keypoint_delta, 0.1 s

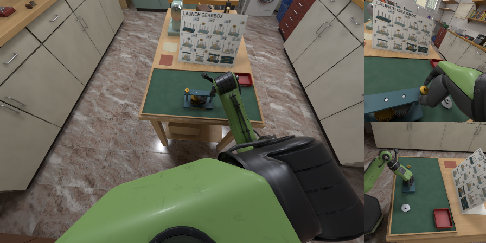R 169 510 439, -19 97 17, 63 -1 78, 17, tips 15 25 124, 15 70 125, 6 43 72, -10 40 64. Base. Camera 639, 0 89 45, 100 0 0

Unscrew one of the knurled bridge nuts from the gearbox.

R521514472458469565461475542t500505500i500496500m500501503r500500501 B500500500
